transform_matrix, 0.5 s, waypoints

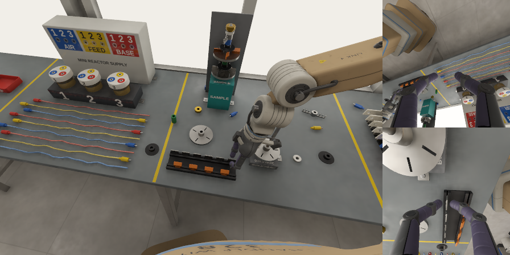R 337 -218 36, 8 17 -98, -91 40 0, 14, tips 0 -16 146, 0 15 146. L 337 309 269, 18 -18 -97, 71 70 0, 33, tips 0 25 146, 0 -25 147. Base. Head -14 52. Camera 92 -18 567, 60 -15 -79, -24 -97 0
right matrix: -0.397 -0.914 0.077 0.337 -0.898 0.405 0.171 -0.218 -0.188 -0.002 -0.982 0.036; gripper: 0.014; thumb: 0.000 -0.016 0.146; index: 0.000 0.015 0.146
left matrix: -0.680 0.710 0.182 0.337 0.686 0.704 -0.184 0.309 -0.259 0.000 -0.966 0.269; gripper: 0.033; thumb: 0.000 0.025 0.146; index: 0.000 -0.025 0.147
base: 0.000 0.000 0.000
head: -0.245 0.906

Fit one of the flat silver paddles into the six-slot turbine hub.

right matrix: -0.397 -0.914 0.077 0.337 -0.898 0.405 0.171 -0.218 -0.188 -0.001 -0.982 0.036; gripper: 0.002; thumb: 0.000 -0.009 0.146; index: 0.000 0.007 0.147
left matrix: -0.680 0.710 0.182 0.337 0.686 0.704 -0.183 0.309 -0.258 0.001 -0.966 0.269; gripper: 0.034
head: -0.246 0.903
